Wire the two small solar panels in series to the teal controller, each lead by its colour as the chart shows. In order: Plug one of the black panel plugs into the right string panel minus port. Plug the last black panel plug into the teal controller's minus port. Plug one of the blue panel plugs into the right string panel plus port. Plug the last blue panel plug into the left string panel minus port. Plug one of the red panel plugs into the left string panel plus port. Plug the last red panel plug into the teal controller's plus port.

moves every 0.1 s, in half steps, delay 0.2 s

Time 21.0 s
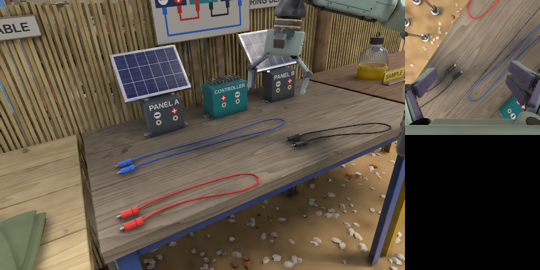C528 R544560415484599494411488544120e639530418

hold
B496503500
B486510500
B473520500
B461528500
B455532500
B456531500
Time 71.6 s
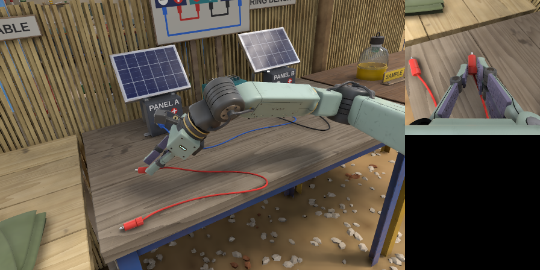C528 R463590387428566520513485598017e590571405

R525492584495538503500
R525492582496538502500
R525492582496538502500
R526492583495538503500
R525492582495536503500
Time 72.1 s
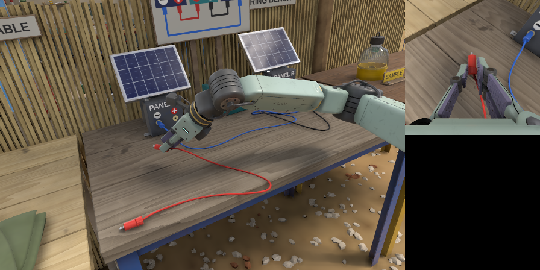C528 R470588409437566540546490588017e593571405

R525492582495538503500
R522494570496538502500
R516498560496538502500
R512500552496536502500
R509504554495534503500
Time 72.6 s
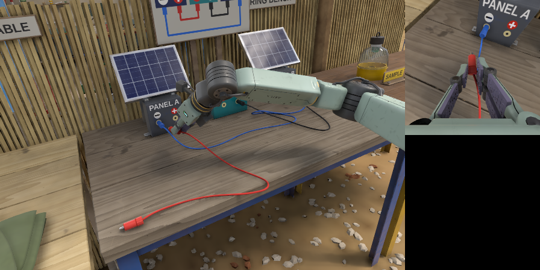C528 R476586429451567555572496569017e591569405

R504512571496530502500
R496522586496526502500
R490526575498522501500
R490526553498518501500
R493516524500510500500
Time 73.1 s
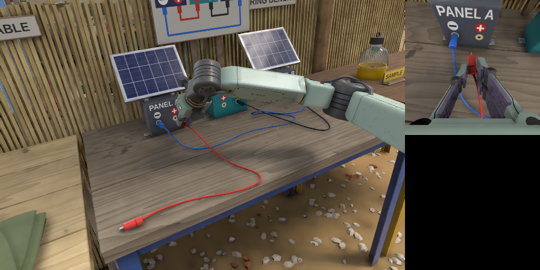C528 R477589447467569564588499547017e584569405

hold
hold
hold
hold
R493498508501500502500
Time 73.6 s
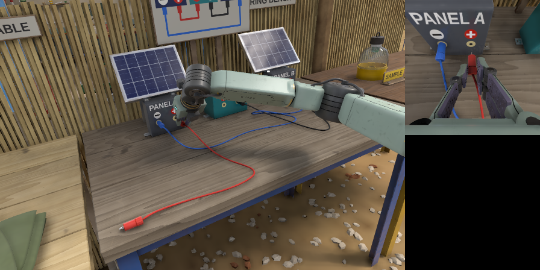C528 R476592452471570566591499541017e581569405

R488498516
R487498518
R491498516
R493498517
R492500515
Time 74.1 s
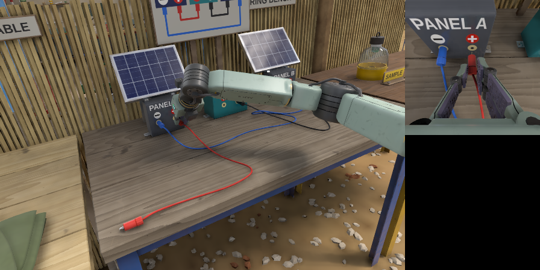C528 R473592455471569566591500541017e579569404

R492500515
R492500515
R492500518
R492502523
hold
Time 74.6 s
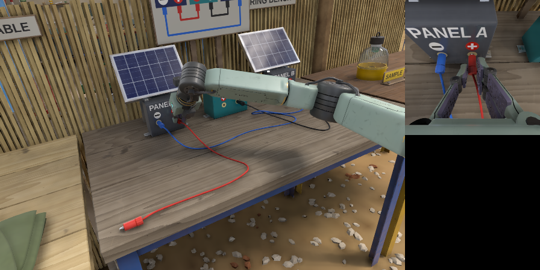C528 R472591458471570565591500541016e577568404

R495500516
hold
hold
R498500505504500503506
R501500497
R503500496
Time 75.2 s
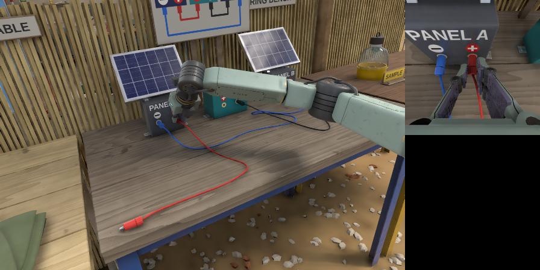C528 R472592459471571565591500541017e576568404

hold
R501500497
hold
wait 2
R501500497500500500511
hold
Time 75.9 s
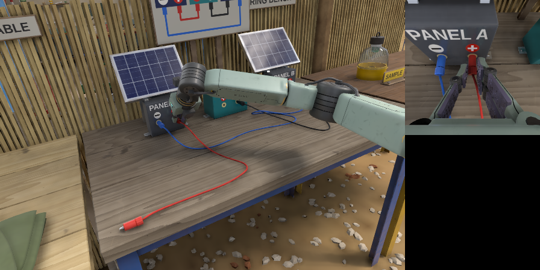C528 R472592459470569566591500541017e577568404

R500500500
R500496500
R507476483502492499500
R512456459502484499500
R512456446504476498500
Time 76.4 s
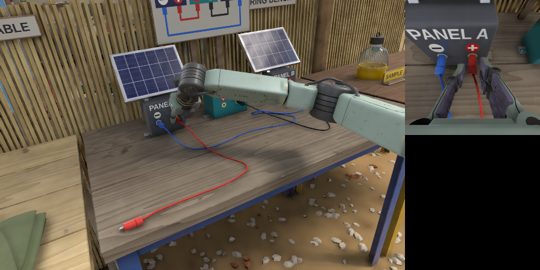C528 R472591458470569566591500541028e578568404

R508470439504472498500
R503488433504466498500
R500496423505462497500
R498498415505462497500
R498500408504462495500
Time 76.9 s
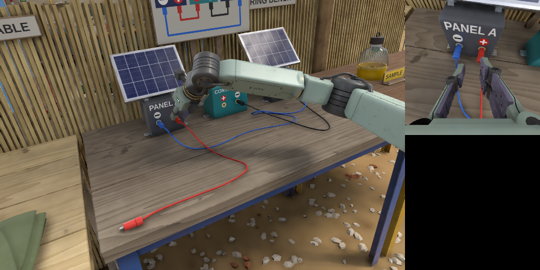C528 R474583443455567559578497562028e589567405

R499500410505460497500
R498502408505460497500
R500502407505460497500
R498502408504460495500
R499502410503460496500
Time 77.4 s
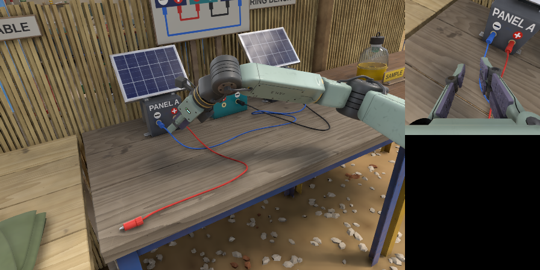C528 R474583419439565545552491585028e597569404

R500500407504460498500
R500500407505462497500
R500500407505460497500
R500500407505460497500
R501500409505460497500
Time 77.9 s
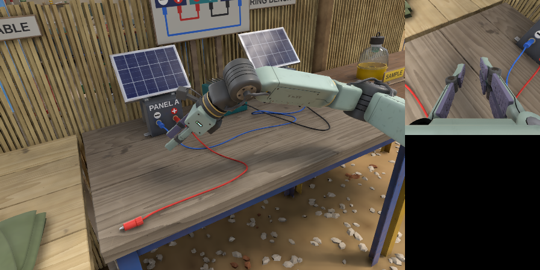C528 R474583395429566525520485597028e600570404

R500500411505462497500
R499502417504460498500
R498504433503460496500
R499506446504462495500
R493510445505468497500
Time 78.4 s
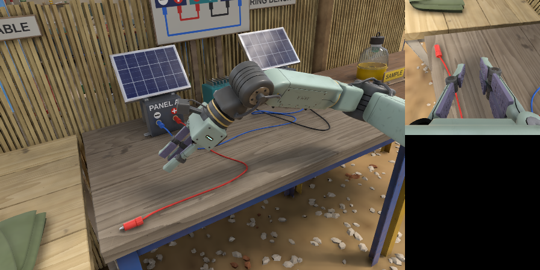C528 R474583372425567501484480597028e599571404

R487520437504474498500
R480530445502478499500
R478534462502484499500
R485522485500492500500
R495508496500496500500
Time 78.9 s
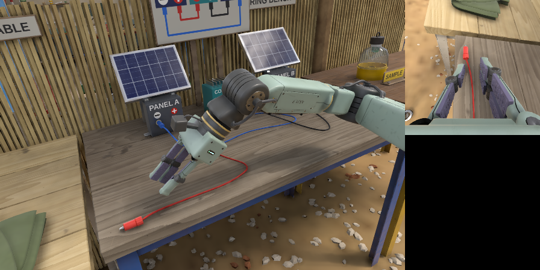C528 R471588358428568486460477589028e592573404

hold
R500500500
R496502500
R480514492500504500500
R464526483500508500500
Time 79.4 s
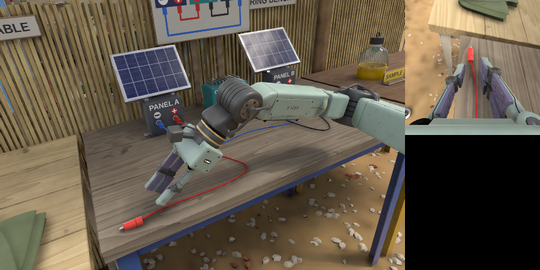C528 R469590357429569484458477588028e591573404

R455538479500508500500
R454544482500508500500
R463542490500506500500
R475536495
R488520499
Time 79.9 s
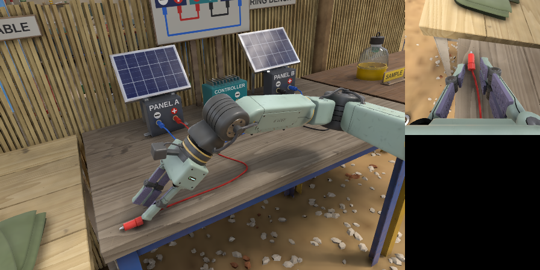C528 R460598353428569488463478590028e580576404

hold
hold
R500500500500500500472
hold
hold
hold
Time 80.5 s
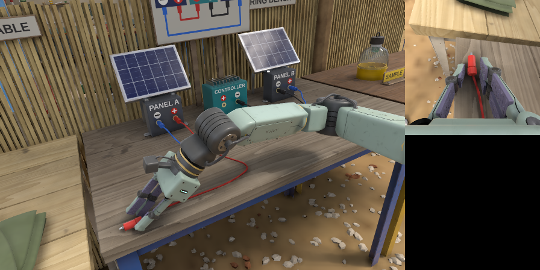C528 R457602353428569488464478590026e579578403

hold
hold
hold
hold
hold
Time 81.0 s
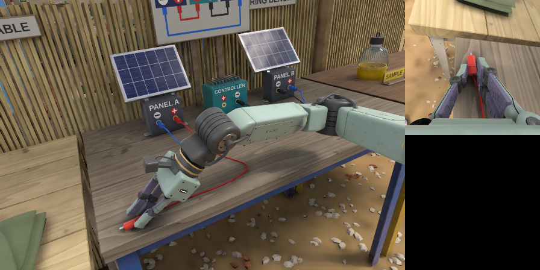C528 R457602353428569488464477590017e579578403

hold
R507472501498506501500
R515446503498514501500
R525442525498522501500
R534462547496528502500
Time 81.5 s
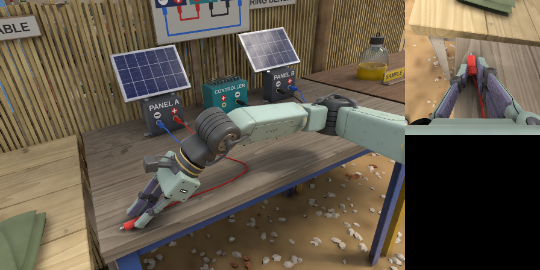C528 R458598353428568490466478592017e579575404

R545480576495532503500
R555488591495534503500
R561494601495536503500
R558494600495536503500
R559494602495536503500
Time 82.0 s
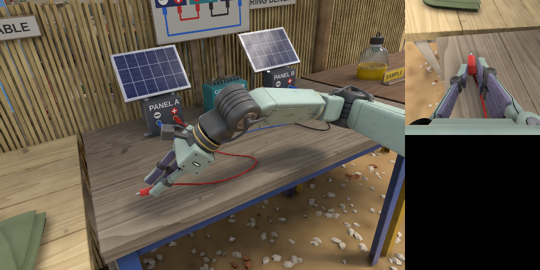C528 R469591370426567507492481598017e595575404

R561492601496536500500
R561494601496536502500
R559494602496536502500
R557494599495536503500
R560492599495536503500
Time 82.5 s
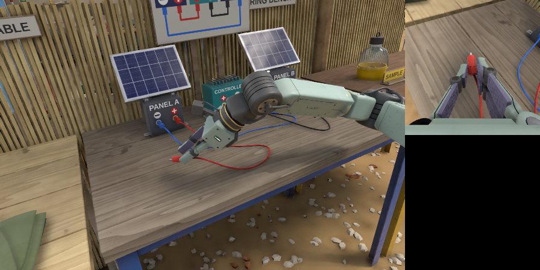C528 R485589396430566527524486596017e613577401

R561492601496536502500e543492486
R561494601496536502500
R562494603496536502500
R563494600495536503500
R563492600495536503500
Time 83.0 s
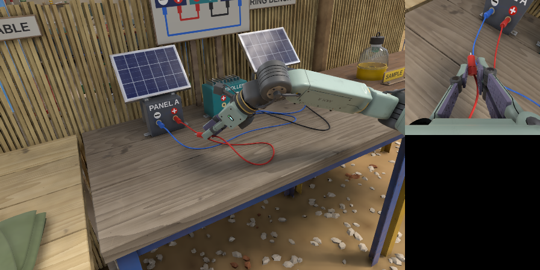C528 R501587422440566545553491584017e624577397

R559492598495536503500
R558494596496536502500
R555496591496536502500
R544498578496538502500
R531502567495536503500
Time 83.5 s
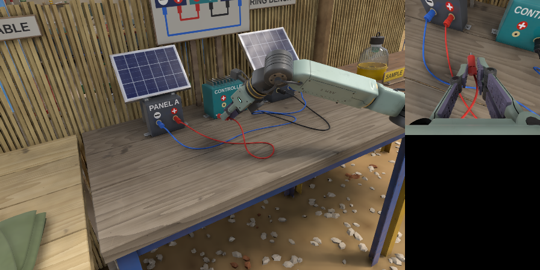C528 R516586448455567559577496563017e627576396

R519512574496528502500
R513522588498520501500
R502528580498516501500
R492526557500514500500
R490516528
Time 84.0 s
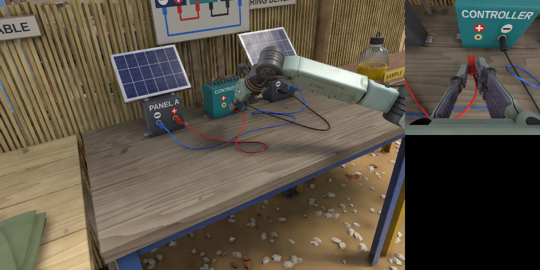C528 R523589469470569566591500542017e621575398

R494506510501502502500
hold
hold
R494500506
R490500515499498498500
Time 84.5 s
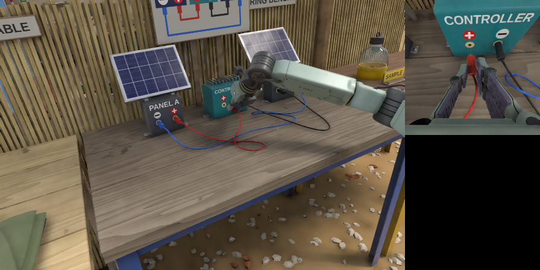C528 R522592474473569567593500537017e618576399

R487498518
R491498516
R492498515
R493500517
R492500515
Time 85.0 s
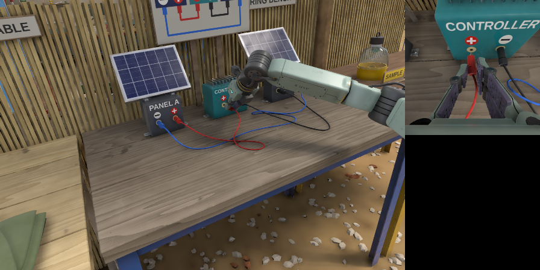C528 R520592478473570566593500538017e615574401

R493500517
R492502520
R492502523
hold
R492504520
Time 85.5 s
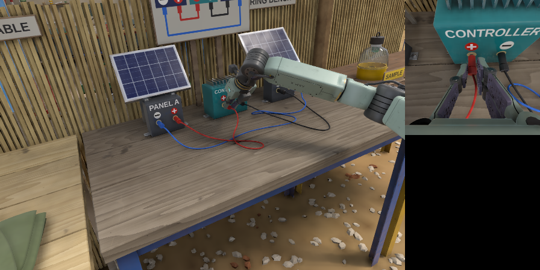C528 R519591480473571565592500538017e612573401

hold
hold
R500502504505500502506
R503502496
R503502494
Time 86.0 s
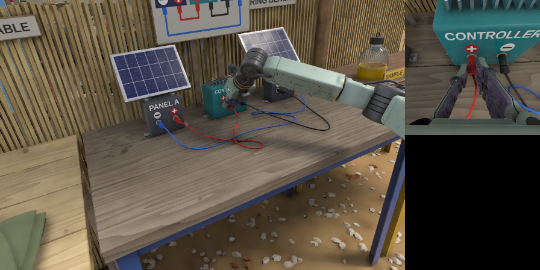C528 R518591481473571566592500538017e612573401

hold
hold
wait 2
R503500496497500499511
hold
R502500499
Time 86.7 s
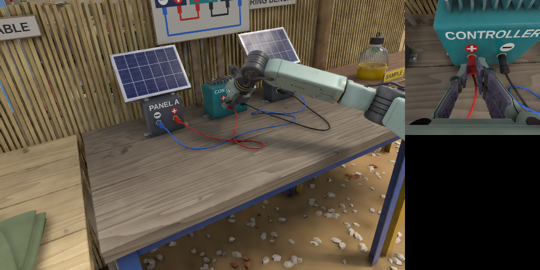C528 R518592481473569567592500538017e613574401

R500496500
R506476486
R516452466
R527434445503498501500
R533430430505498502540
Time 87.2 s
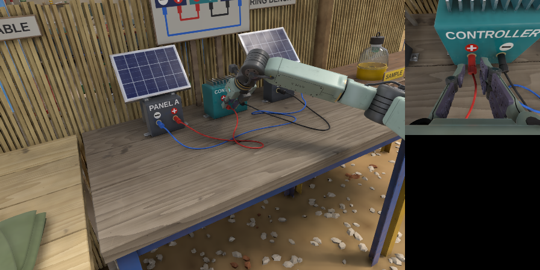C528 R519588478473569567592500538028e615572401

R537434421506496503540
R540440418506496503540
R541442415506496503540
R538446418506496503540
R531454431505496502540
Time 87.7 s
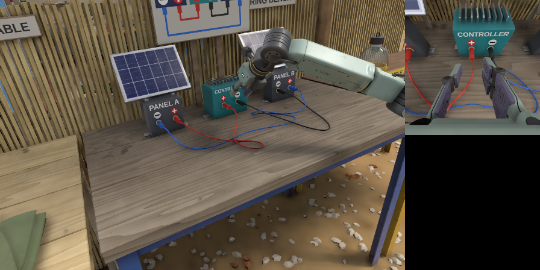C528 R529571459469565570591500540047e629568396

R522468452504496500540
R512484476503498501540
R504496491500500500540
R500500500498500501534
hold
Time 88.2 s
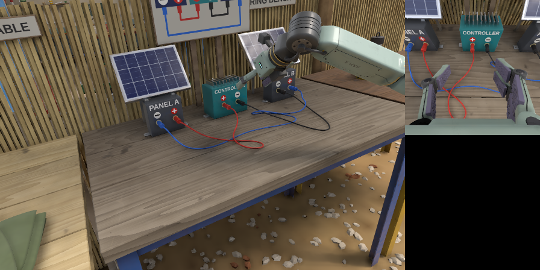C528 R535563446466561572590500543091e635566392

R500500500500500500500
hold
hold
hold
hold
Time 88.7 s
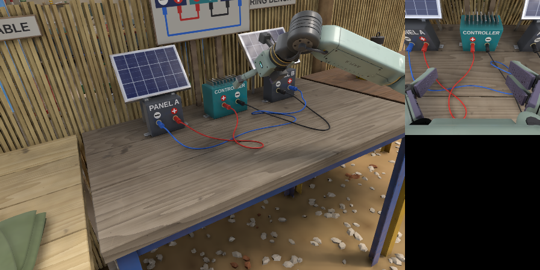C528 R535563446466561571590500543120e635566393

hold
hold
hold
hold
hold
